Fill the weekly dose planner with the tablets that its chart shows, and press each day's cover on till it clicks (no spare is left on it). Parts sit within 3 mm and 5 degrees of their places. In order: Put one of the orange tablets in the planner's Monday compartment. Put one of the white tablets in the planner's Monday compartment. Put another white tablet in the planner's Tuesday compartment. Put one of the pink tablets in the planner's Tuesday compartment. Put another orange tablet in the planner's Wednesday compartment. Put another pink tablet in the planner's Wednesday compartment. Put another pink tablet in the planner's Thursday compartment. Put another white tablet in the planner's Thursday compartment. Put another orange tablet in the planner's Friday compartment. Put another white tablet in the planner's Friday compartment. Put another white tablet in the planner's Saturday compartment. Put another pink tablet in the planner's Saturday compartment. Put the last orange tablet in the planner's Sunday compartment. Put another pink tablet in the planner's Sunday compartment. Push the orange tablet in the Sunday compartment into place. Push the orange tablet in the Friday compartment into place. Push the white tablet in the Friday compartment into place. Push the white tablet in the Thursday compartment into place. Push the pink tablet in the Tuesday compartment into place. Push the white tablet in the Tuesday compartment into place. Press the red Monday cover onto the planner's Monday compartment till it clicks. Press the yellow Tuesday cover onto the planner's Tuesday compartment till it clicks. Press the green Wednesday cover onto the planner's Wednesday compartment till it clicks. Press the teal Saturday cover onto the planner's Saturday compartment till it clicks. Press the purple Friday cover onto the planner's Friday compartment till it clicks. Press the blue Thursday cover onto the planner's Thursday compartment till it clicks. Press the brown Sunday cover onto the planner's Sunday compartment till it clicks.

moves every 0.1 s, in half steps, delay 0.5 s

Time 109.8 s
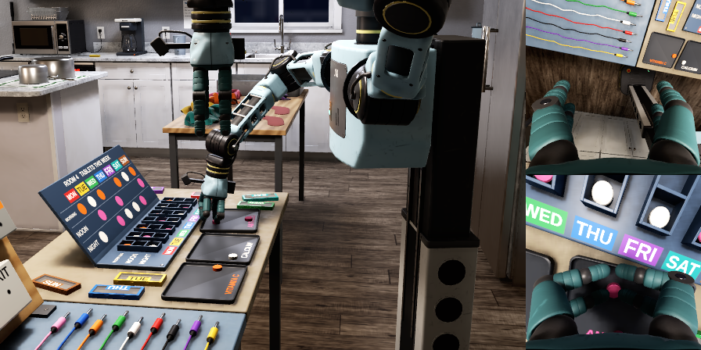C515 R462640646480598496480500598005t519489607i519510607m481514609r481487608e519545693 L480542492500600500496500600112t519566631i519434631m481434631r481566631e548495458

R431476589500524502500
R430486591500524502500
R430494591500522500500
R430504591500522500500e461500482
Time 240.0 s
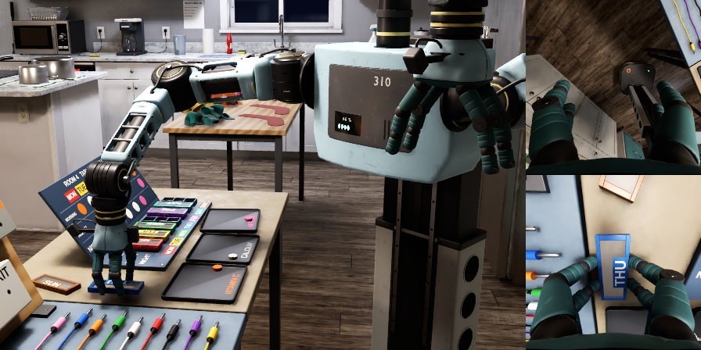C515 R424635543500600500512500599036t519474630i519526631m481526631r481474631e451543605 L554542435500600500433500574112t519566631i519434631m481434631r481566631e629495454

R510474625
R511482627
R511486627
R511490627
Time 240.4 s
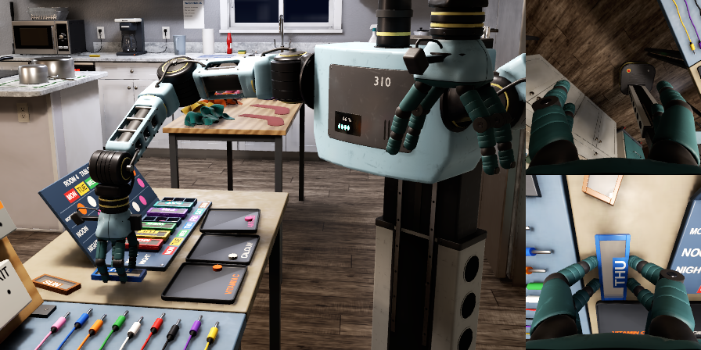C515 R424630551500600500512500599036t519474630i519526631m481526631r481474631e453542612 L554542435500600500433500574112t519566631i519434631m481434631r481566631e629495454

R511492627e577498565
R511494627502502498500e578500559
R511496627e576502551
R511500627
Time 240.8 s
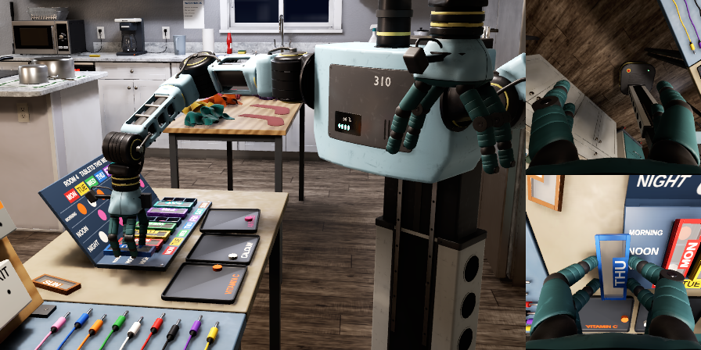C515 R426626573499600500513500599036t519474630i519526631m481526631r481474631e464540629 L555542435500600500433500574112t519566631i519434631m481434631r481566631e629495453

R511502627
R511502627
R511504627e560498524
R511508627
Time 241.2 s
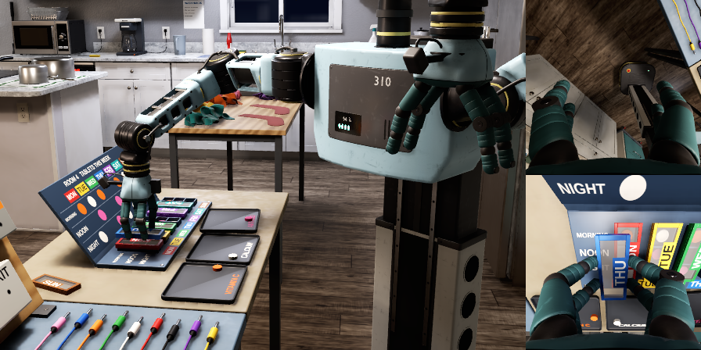C515 R428625595500600500513500599036t519474630i519526631m481526631r481474631e478539642 L554542435500600500433500574112t519566631i519434631m481434631r481566631e628495453

R510512623500502500500
R510514604
R507514580
R506516546
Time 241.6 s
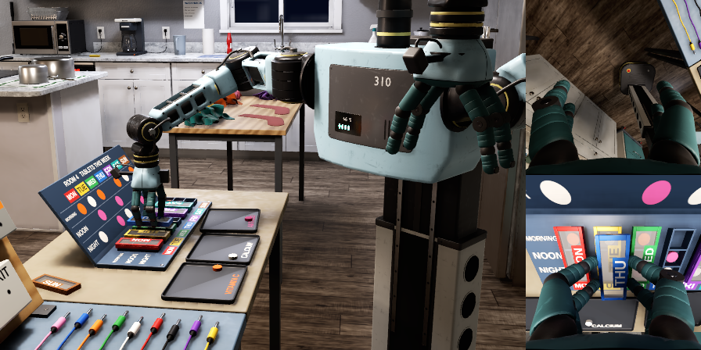C515 R430625617500600500513500599036t519474630i519526631m481526631r481474631e490538648 L554542435500600500433500574112t519566631i519434631m481434631r481566631e628495453

R502518520502500502500
R501514504
hold
hold
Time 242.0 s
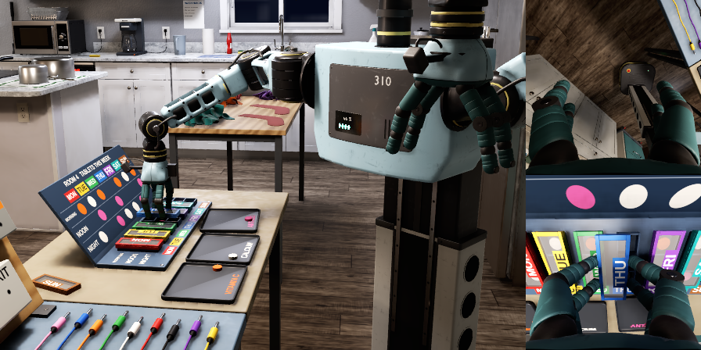C515 R431627636501600499514500599036t519474630i519526631m481526631r481474631e498538651 L555542435500600500433500574112t519566631i519434631m481434631r481566631e628495453

hold
hold
hold
R503500497
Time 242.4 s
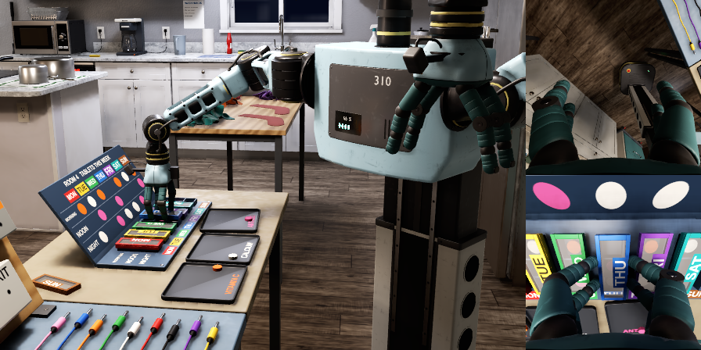C515 R432630642500600500514500599036t519474630i519526631m481526631r481474631e498538651 L554542435500600500433500574112t519566631i519434631m481434631r481566631e628495453

hold
hold
R502498500
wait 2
R502502500498500500500t500513496i500480494m500480493r500519494
R502504500498502500500t500520493i500471488m500470487r500529488
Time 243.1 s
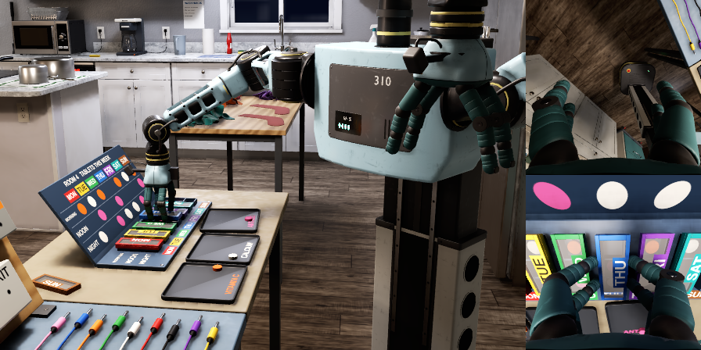C515 R432630641500600501514499599036t519474630i519526631m481526631r481474631e498538651 L554542435500600500433500574112t519566631i519434631m481434631r481566631e628495453

R502508502i500470488m500469487r500530488e500510500
R502510502
R502514502
R502516500
R502518500
R502518500
R502524500
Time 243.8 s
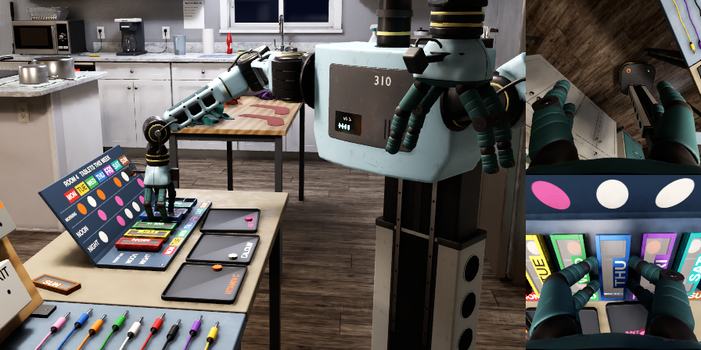C515 R432631641500600500515500599035t519475630i519525630m481525630r481474630e498539651 L554542435500600500433500574112t519566631i519434631m481434631r481566631e628495453

R502528502
R502528502
R502524502
R502510502
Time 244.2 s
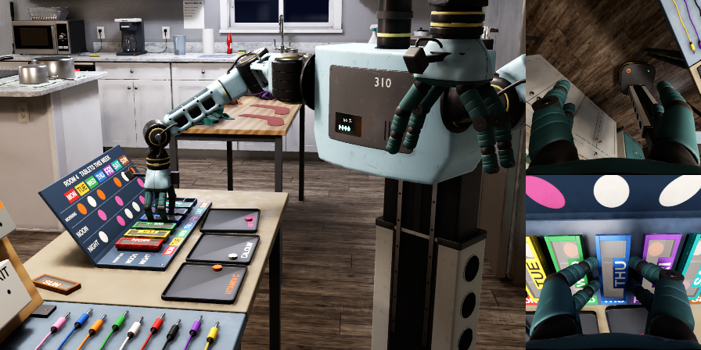C515 R432633641500600500515500599035t519475630i519525630m481525630r481475630e497540651 L555542435500600500433500574112t519566631i519434631m481434631r481566631e628496454

R500494502
R500492502
hold
hold
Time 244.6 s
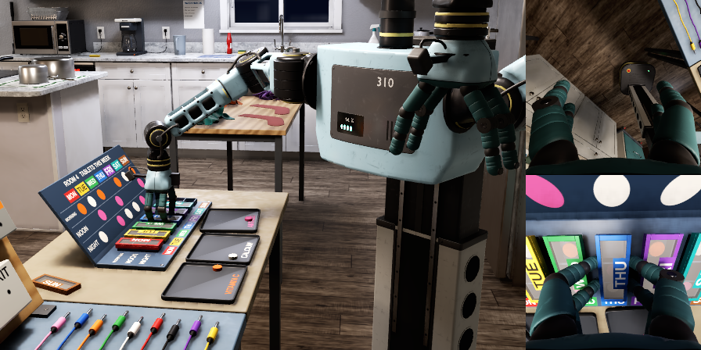C515 R432634641499600500515500599034t519475630i519526630m481526630r481475630e496540651 L556542435500600500433499574112t519566631i519434631m481434631r481566631e628495454

hold
Rt500510498i500484496m500484496r500516496
Rt500500499i500499500m500499500r500500499
Rt500498500i500502500m500502500r500498500
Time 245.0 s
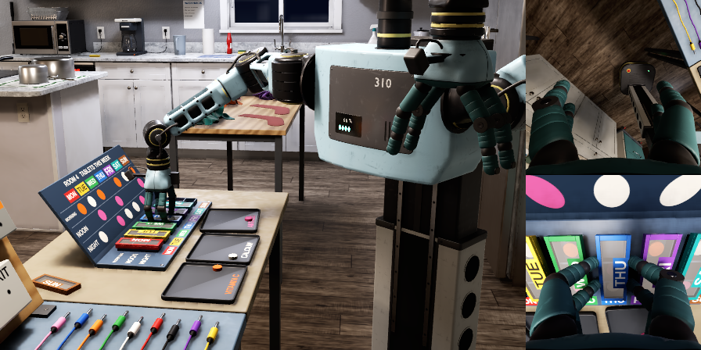C515 R432634641500600500515500599035t519475630i519526630m481526630r481475630e497539651 L555542435500600500433500574112t519566631i519434631m481434631r481566631e628496454

hold
R502490500
R502476500t500501500e513500503
R508468490502500500500t500498500i500503500m500502500r500498500e515494505
R520470471502502500500m500503500e522496506
R526478441502506500500i500503500m500503500r500497500
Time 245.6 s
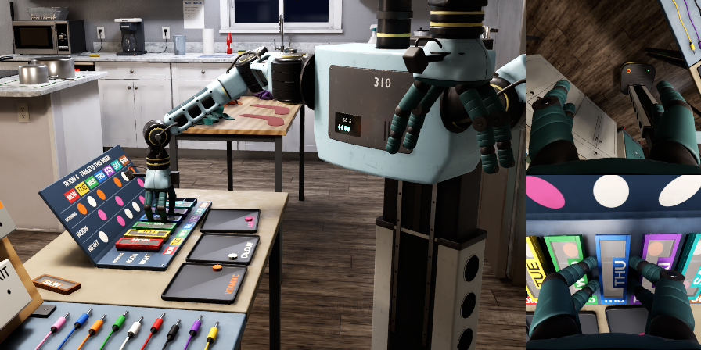C515 R432633641500600500515500599039t519472630i519527631m481527631r481472630e497539651 L554542435500600500433500574112t519566631i519434631m481434631r481566631e628496454

R521480408500510500500t500498501
R507482382500512500500t500498501m500502501
R491484371500512500500i500501501r500499501e450506484
R476490370500512498500
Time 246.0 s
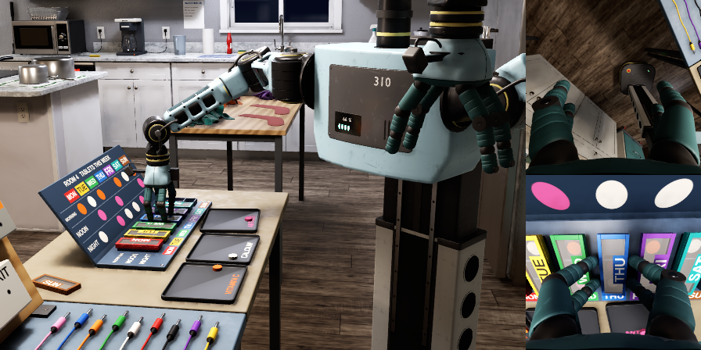C515 R432631641500600500515500599040t519472630i519528631m481528630r481472630e499539651 L554542435500600500433500574112t519566631i519434631m481434631r481566631e628495453

R466492372498512498500i500501500
R458494372498512500500
R453496375498512500500
R447498378498512500500
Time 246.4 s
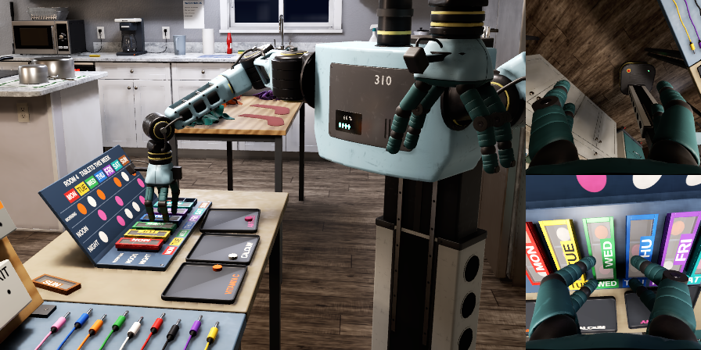C515 R435626627500600501520499598046t519469631i519531631m481531631r481469630e499537651 L555542435500600500433500574112t519566631i519434631m481434631r481566631e628495453

R442500382498514500500
R436502383498514502500
R432506386500512502500
R427508391500512502500
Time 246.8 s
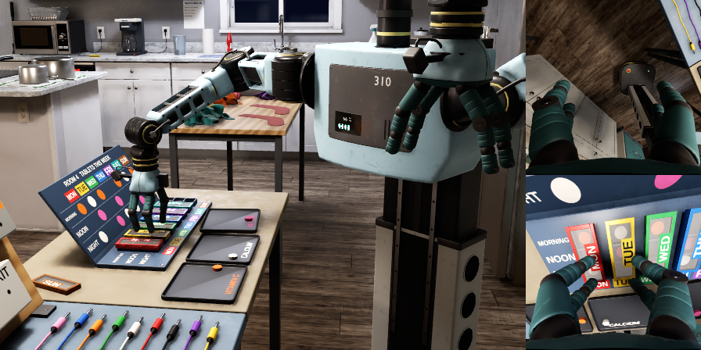C515 R429625605501600501527499596047t519468631i519532631m481532631r481468631e485539646 L554542435500600500433500574112t519566631i519434631m481434631r481566631e628495453

R422510396500512502500e426504385
R413512402498512502500
R405514410498512502500
R408518426498512502500
